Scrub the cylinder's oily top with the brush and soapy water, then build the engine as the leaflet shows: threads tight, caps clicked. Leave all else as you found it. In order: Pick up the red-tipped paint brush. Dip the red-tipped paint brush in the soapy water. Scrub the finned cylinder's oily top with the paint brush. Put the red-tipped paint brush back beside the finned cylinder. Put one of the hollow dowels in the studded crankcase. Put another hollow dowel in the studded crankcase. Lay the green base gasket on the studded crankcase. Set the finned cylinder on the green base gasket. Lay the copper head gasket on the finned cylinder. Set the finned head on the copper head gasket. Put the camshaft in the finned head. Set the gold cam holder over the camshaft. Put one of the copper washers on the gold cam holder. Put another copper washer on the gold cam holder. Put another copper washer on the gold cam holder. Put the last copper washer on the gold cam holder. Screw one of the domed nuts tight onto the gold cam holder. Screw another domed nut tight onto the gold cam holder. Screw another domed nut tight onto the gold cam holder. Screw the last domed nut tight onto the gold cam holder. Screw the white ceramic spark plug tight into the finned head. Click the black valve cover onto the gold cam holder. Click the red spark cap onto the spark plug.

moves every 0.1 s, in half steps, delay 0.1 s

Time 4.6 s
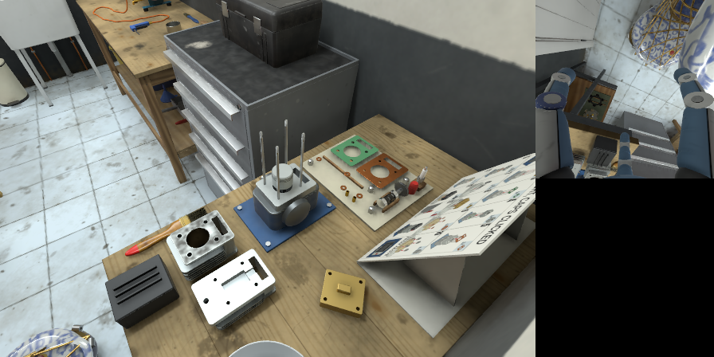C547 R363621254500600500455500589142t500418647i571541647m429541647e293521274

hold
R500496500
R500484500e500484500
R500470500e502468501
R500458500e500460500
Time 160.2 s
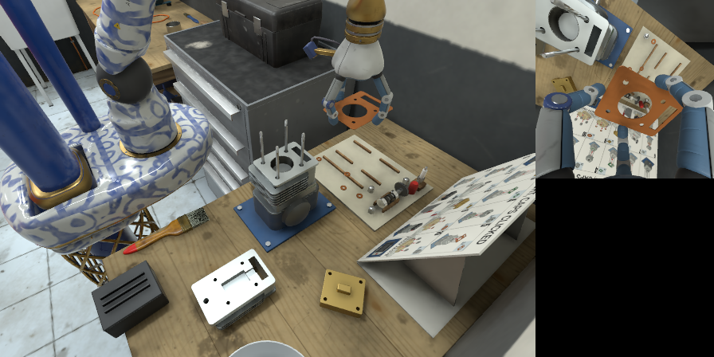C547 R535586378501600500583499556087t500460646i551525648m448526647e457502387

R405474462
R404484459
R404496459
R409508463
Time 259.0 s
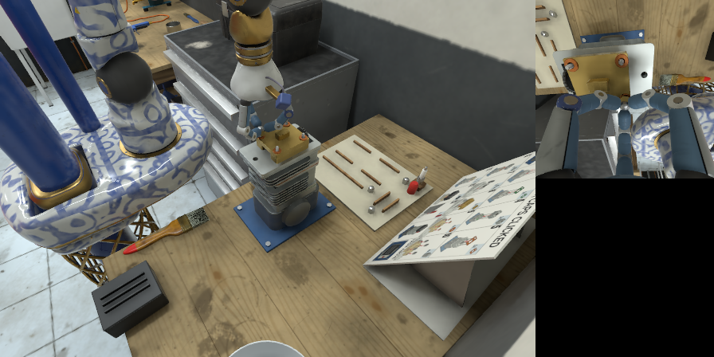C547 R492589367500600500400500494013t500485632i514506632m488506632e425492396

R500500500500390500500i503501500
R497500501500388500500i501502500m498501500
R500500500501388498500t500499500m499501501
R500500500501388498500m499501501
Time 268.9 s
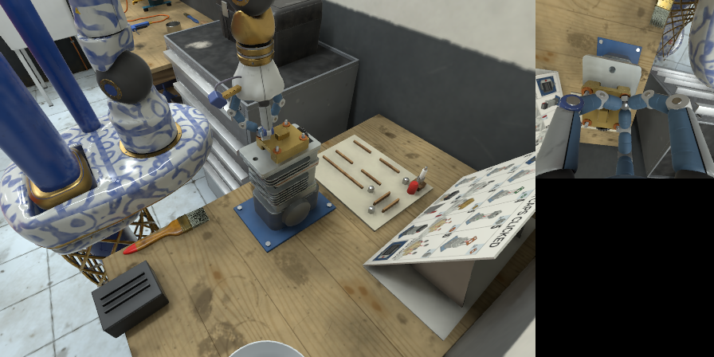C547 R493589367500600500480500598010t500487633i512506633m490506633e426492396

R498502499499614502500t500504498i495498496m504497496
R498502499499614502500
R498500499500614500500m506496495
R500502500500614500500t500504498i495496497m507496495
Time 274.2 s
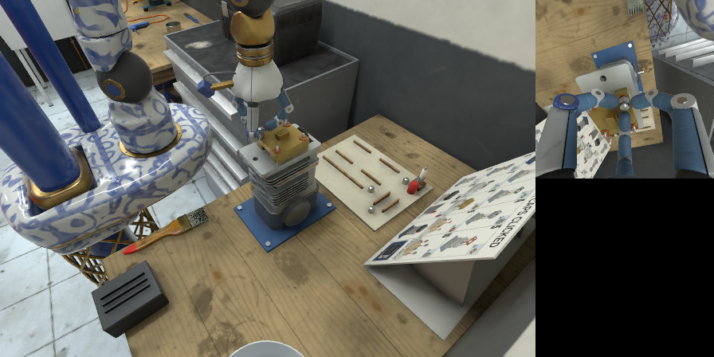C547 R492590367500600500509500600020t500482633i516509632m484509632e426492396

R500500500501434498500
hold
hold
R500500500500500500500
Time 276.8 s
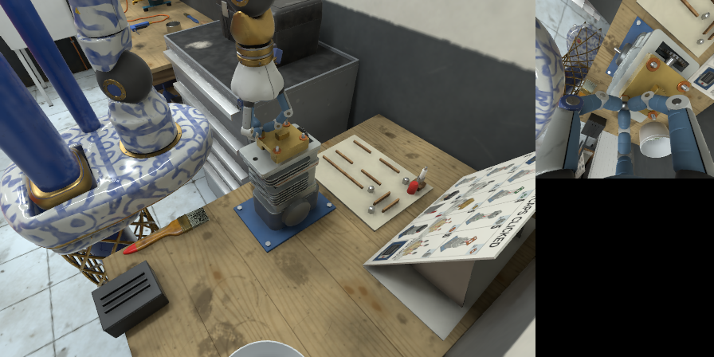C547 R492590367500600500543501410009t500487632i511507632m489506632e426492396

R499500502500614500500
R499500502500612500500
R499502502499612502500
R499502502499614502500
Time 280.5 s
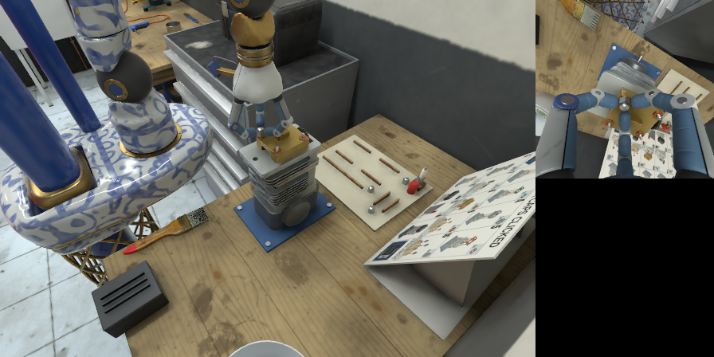C547 R492590367500600501579500562021t500482633i516509633m484509633e426492395

R500500500
R500500500500496500500
hold
hold
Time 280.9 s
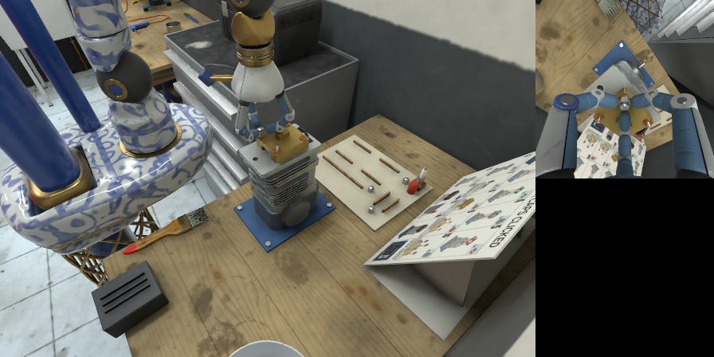C547 R492590367499600500558500581021t500482633i516509633m484509633e426492396

R500500500500504500500t500503500i498498500m503498500
R500500500500506500500t500505500i496497500m505497500
R500500500500508500500t500505500i495497500
R500500500500518500500t500505500i495497500m505497500
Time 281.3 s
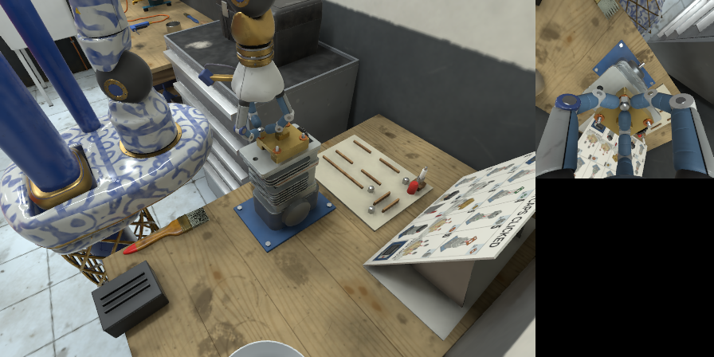C547 R492590367499600500560500580016t500484633i514508633m487508633e426492396

R500500500500554500500t500504500i495497500m501499500
R500500500500590500500t500501499i498499499m502499498
R500502500500606500500t500503497i495497496m506496496
R500502500499608502500m506496496
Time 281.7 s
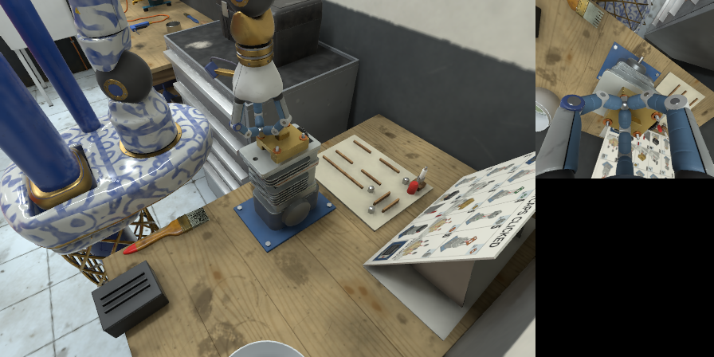C547 R492590367500600501586500551010t500487634i511506634m489507634e426492395

R498500499499608502500i495498496
R497500501500608500500m506497496
R497500501500608500500i494497495m506496495
R499502502500608500500t500504498i493496495m507496495
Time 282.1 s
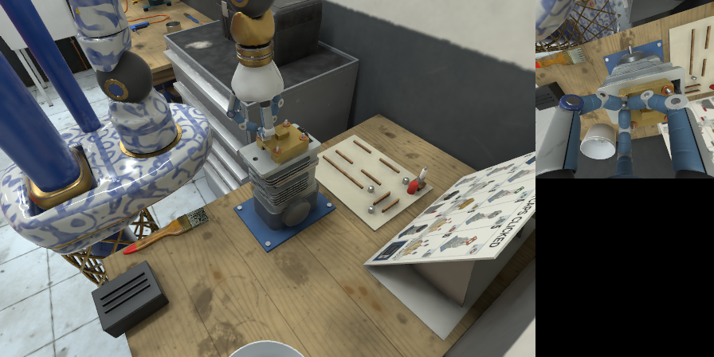C547 R492590367500600501592500462009t500488632i511507633m489506633e426492396

R499502502499608502500t500504497m508496494
R499500502499608502500i492495494m509495494
R499500502500608500500t500505497
R499500502500608500500i491494493m510495493
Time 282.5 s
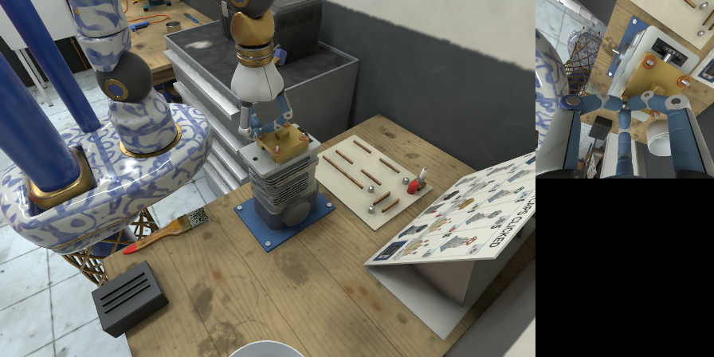C547 R492590367499600500544501410009t500488632i511507633m489506633e426492396

R499500502500608500500
R499502502500608500500
R499502502500608500500
R499500502499608502500
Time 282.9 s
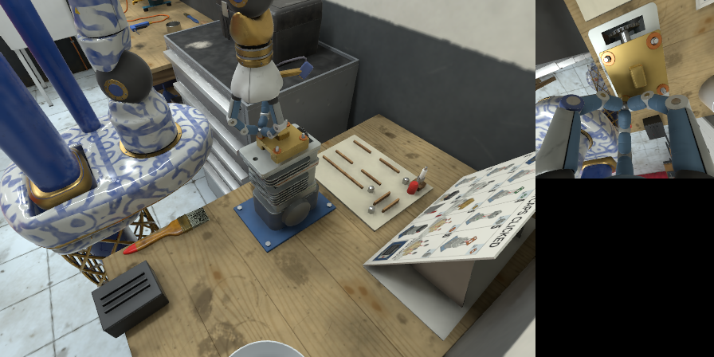C547 R492590367500600501464501407009t500488632i511507633m489506633e425492396

R499500502499608502500
R499502502499608502500
R499502502500608500500
R499502502500602500500
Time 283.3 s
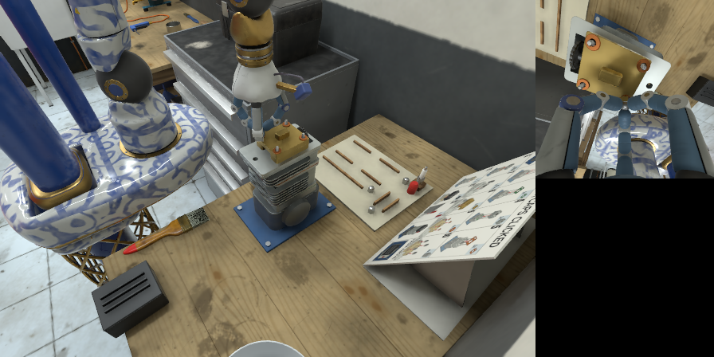C547 R492590367500600500407500463009t500488632i511507633m489506633e426492396

R499502502499564502500
hold
R499500502500502500500
hold
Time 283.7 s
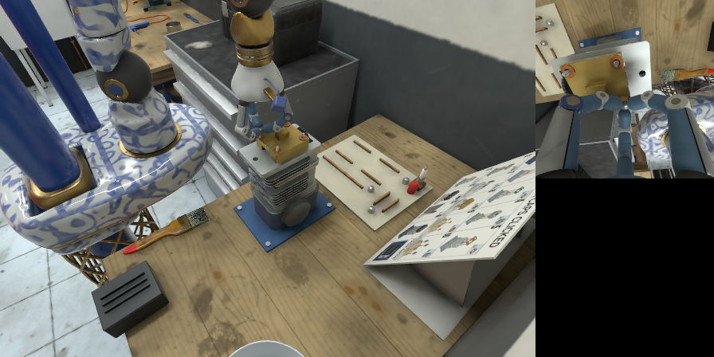C547 R492590367500600500401500511009t500487632i511506633m489506633e426492396

Rt500504498i493495495m507497495
Rt500501499i498498498m503499498
R499502502500496500500t500499500i501500500m499500500
R501502503500488500500i501501500m499501500
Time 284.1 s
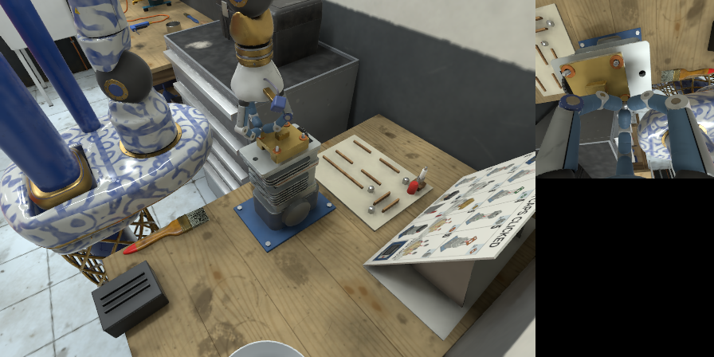C547 R492590367500600500401500510009t500487632i511506633m489506632e425492396

R502500501500474500500t500498500i502502500m497502500
R500500500500438500500t500497500i502502500m497502500
R500500500500404500500t500497500i503502500m497502500
R500500500500388500500i502501500
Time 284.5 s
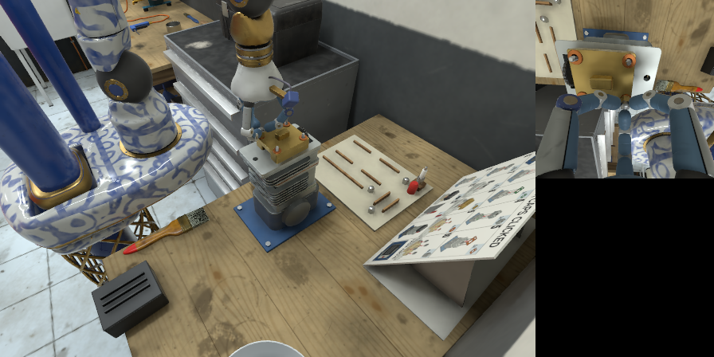C547 R492590367500600500403500476015t500485632i513508632m487507632e425492396

R500500500500386500500
R498498499501386498500
R498498499503386499500m499500500
R500500500500386500500
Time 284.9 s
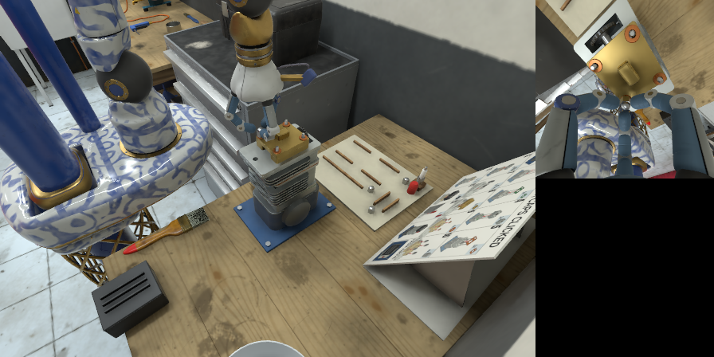C547 R492590367500600500455501410018t500483632i515509632m485508633e425492396

R502500501500386500500
R500498500500386500500
R499498497500386500500
R501500498501386498500t500499501
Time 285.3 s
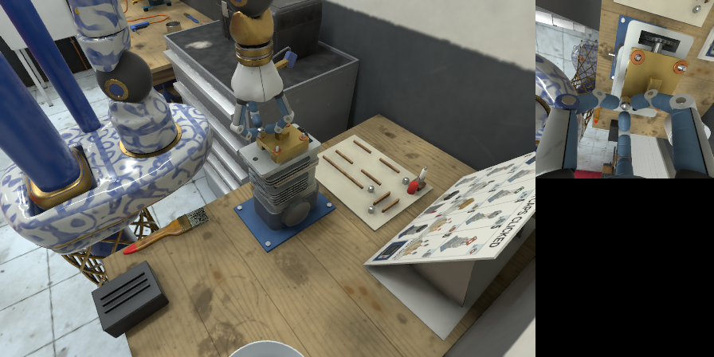C547 R492590367500600500540500408019t500483632i515509632m485508633e425492396

R500500500503386499500
R500500500500386500500
R500500500500394500500
R500500500500434500500
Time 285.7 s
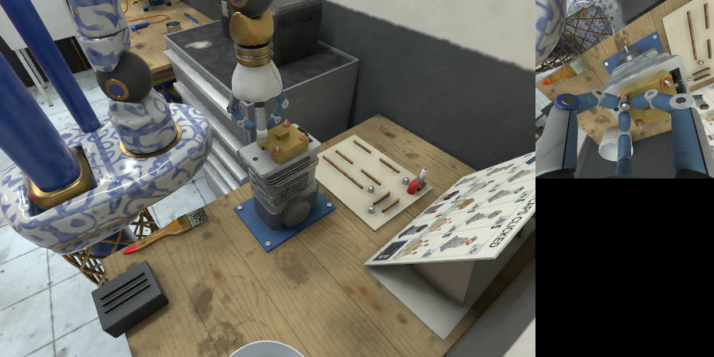C547 R492590367500600500595500470019t500482633i515509632m485508633e425492395

R500498500500476500500
hold
hold
R501502498500502500500t500503500i498498500m503499500
R501504498500504500500t500505500i496497500m504498500
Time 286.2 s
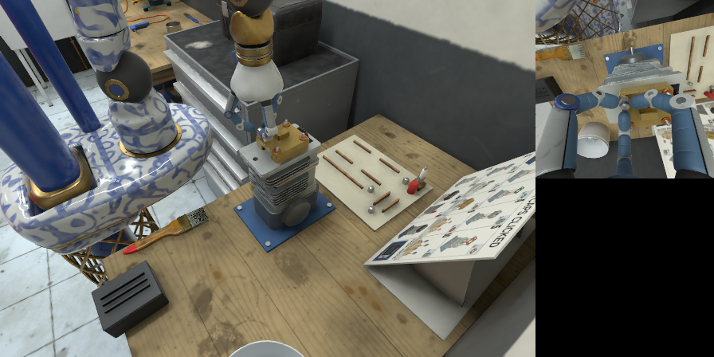C547 R492590367500600501599500490019t500482633i515509632m485508633e425492396

R500504500500506500500t500505500m504498500
R499502502500514500500t500505500i496498500m504498500
R500500500500550500500t500500499i499500500m501500500
R500500500500588500500t500510492i486492489m514492489
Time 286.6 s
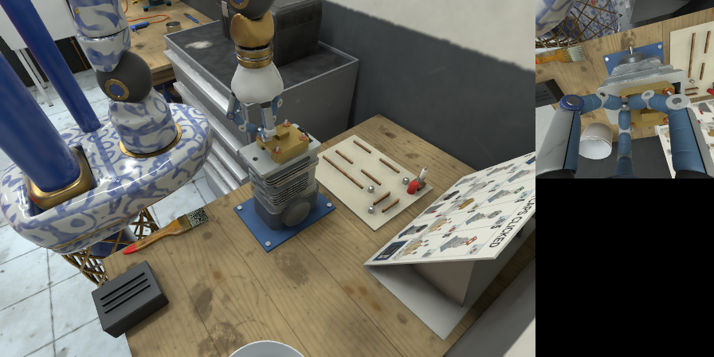C547 R492590367500600501599500484011t500487633i512507633m488507633e426492395

R500502500499604502500t500511491i484492487m515490487
R500502500499606502500t500510493i485493488m513490488
R500502500500606500500i484493488m514489488
R500502500500608500500t500511493i483492487m514489487
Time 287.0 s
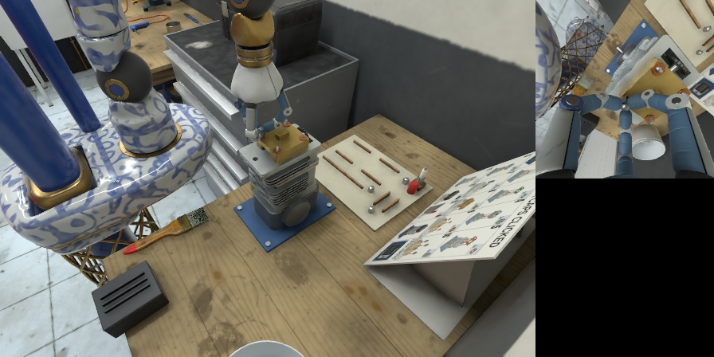C547 R492590367500600500563501423011t500487632i512506633m489508633e426492396

R500502500500608500500t500511492i483492486m515488486
R499502502499604502500i481492485
R499502502499590502500t500512491m515486484
R500502500500572500500i478495483m515484484
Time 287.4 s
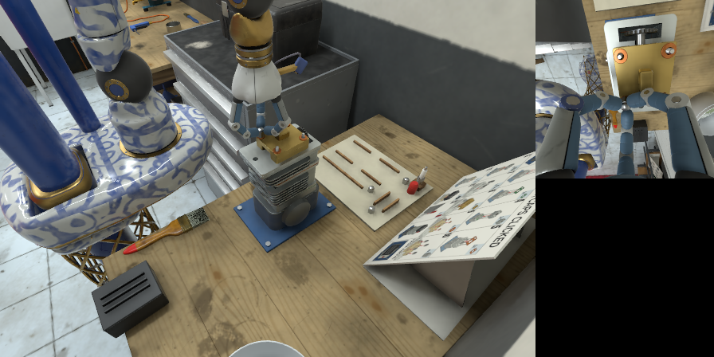C547 R492590367500600501488501401012t500488632i514503633m490510633e426492396

R500502500500558500500
R500502500500550500500t500512492i477496483m515484484
R500502500500542500500
R499502502500538500500t500513491i476496481m516483483
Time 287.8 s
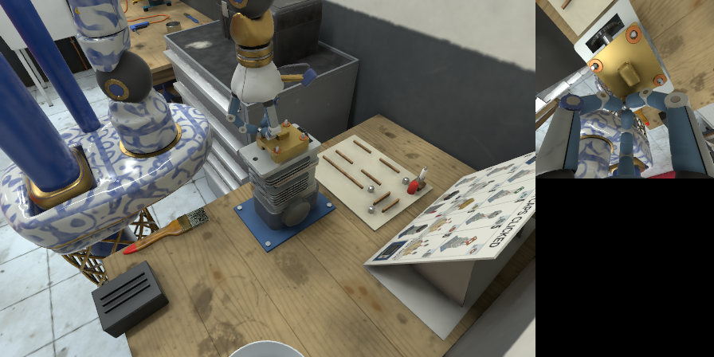C547 R492590367500600501444501417010t500488631i514503632m491509632e426492396

R499502502499538502500t500514490i475496480m516482482
R500502500499536502500
R500502500500522500500t500515490i473496479m517481481
Ri473496478m517480480
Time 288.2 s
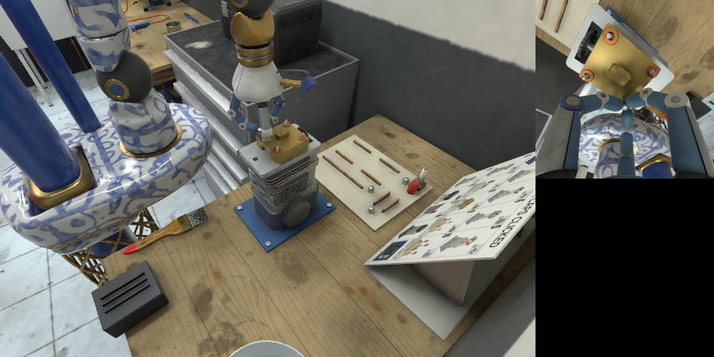C547 R493590367500600500424500436010t500488631i514503632m491509632e426492396

Rt500515489i472495477m518480479
Rt500516488i472495476m518479477
Rt500512491i478492482m517486483
Rt500504497i492498495m506494495
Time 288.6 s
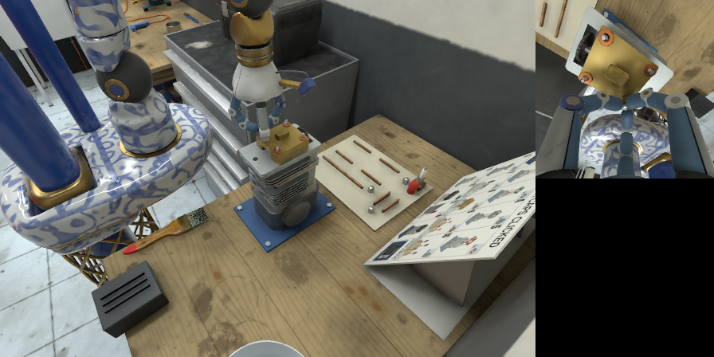C547 R493590367500600500422500438010t500488632i513504632m490509632e425492396

Rt500499500i501500500m500501500
Rm499501500
Rt500498500i502501500m498501500
R499502502t500497500i503502500m497502500
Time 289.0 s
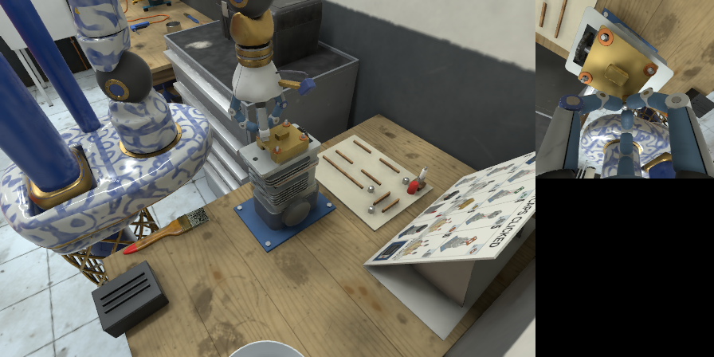C547 R492590367500600500421500438011t500488632i513504632m490509632e425492396

Rt500496500i504502500m496502500
R500500500i504502500
Ri501502500m498500500
Rt500499501m499499501
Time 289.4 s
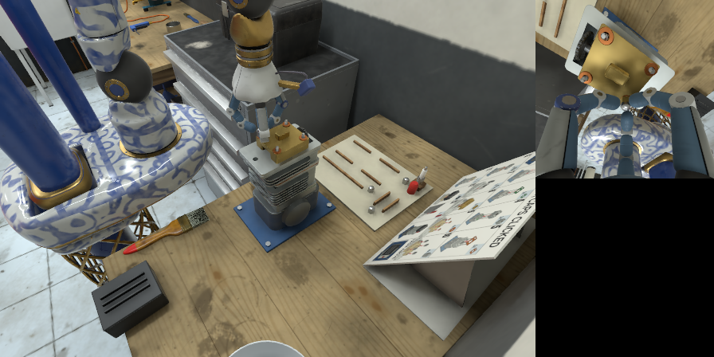C547 R492591367500600500421500438019t500484632i517506632m487511632e426492396

Ri498502501m499498501
Ri499501500m499498500
Ri499501500
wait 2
Ri499500500
R500500500500496500500
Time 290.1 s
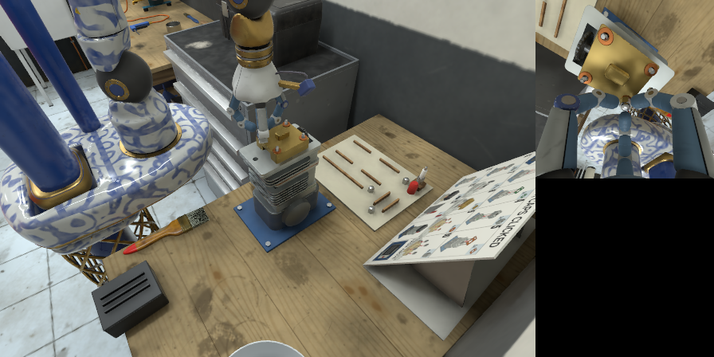C547 R492591367500600500421500438020t500482633i516509632m485509632e426492396

R500500500500488500500
R500498500500476500500
R500498500500450500500
R500498500500426500500
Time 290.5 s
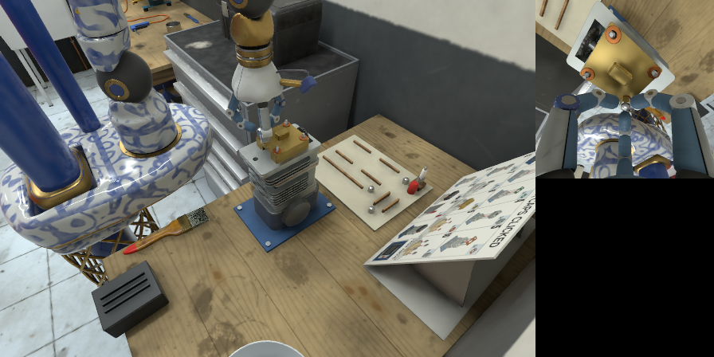C547 R492590367500600500432500427019t500482633i515509632m485509632e426492396

R500498500500414500500
R500496500500412500500
R498496499500412500500
R498498499502418501500
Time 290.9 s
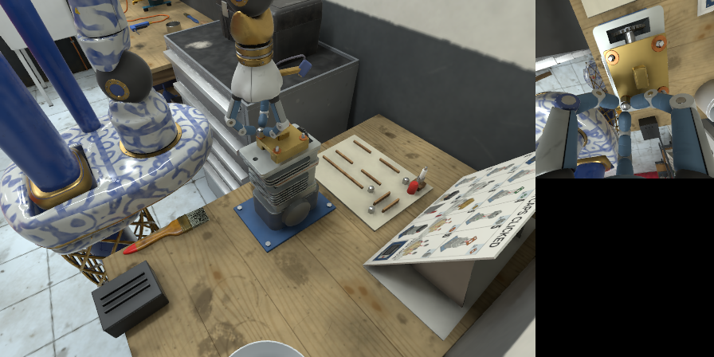C547 R492590367500600500489500401019t500482633i515509632m485509632e425492396

R500500500502448501500
hold
hold
hold
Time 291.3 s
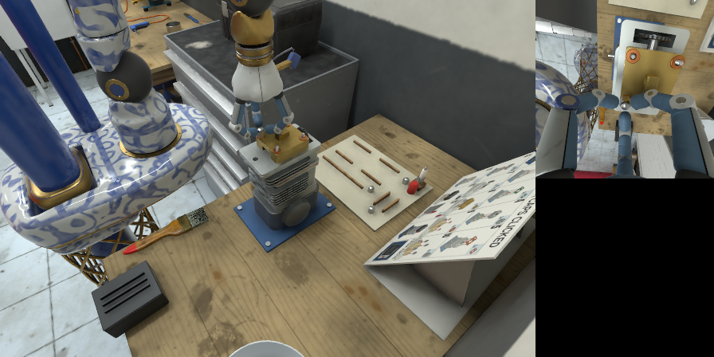C547 R492590367500600501521501402019t500482633i515509632m485509632e425492396

Rt500505500i496498500m504497500
R500502500500502500500
R500504500500506500500t500505500i496498500
R500504500500512500500t500504500i496497500m504498500
R500502500500532500500t500500499i499500500m501500500
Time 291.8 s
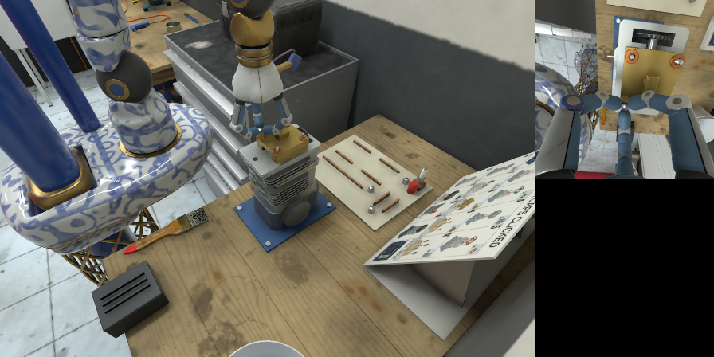C547 R492590367500600501517501402010t500488633i512507632m488507632e426492395

R500502500500550500500t500503498i495498497m505497497
R500502500500554500500
R499502502500550500500t500503498i494498496
R499502502500544500500t500504498i493498496m504495496
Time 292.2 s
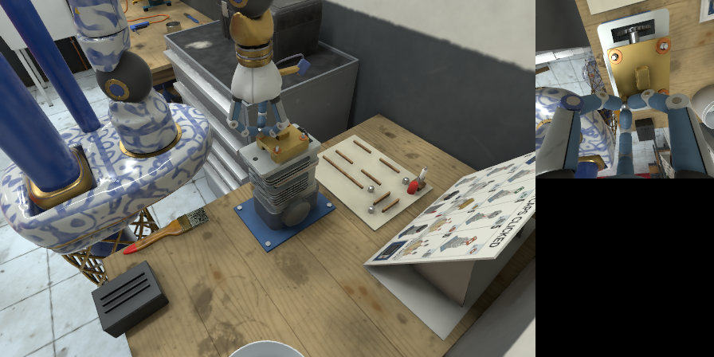C547 R492590367500600501483501401011t500487633i513506633m489508633e426492395

R500502500500538500500t500504497i491498494m505493495
R500502500499536502500t500505497i490498494
R500502500499536502500i489498494m506492495
R500502500500522500500t500506496i488498493m507492494
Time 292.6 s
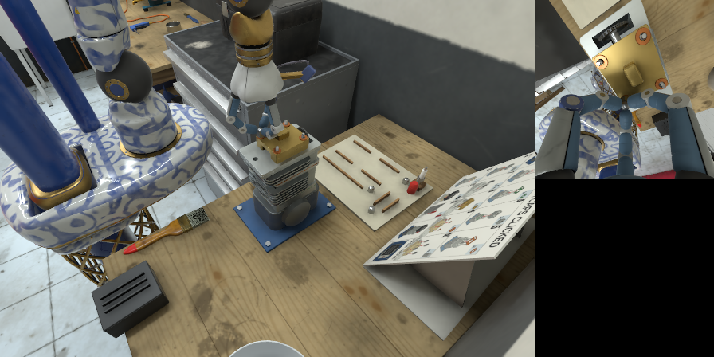C547 R492590367500600501456500410011t500487632i513505633m489508632e425492395

R499502502500508500500
Rt500507496i487498492m508491493
hold
Rt500506496i490497493m507493494
Rt500502499i496499498m503497498
Rt500499500i501500500m499500500
Rt500498500i501501500m499501500
Rt500497500i502501500m498501500
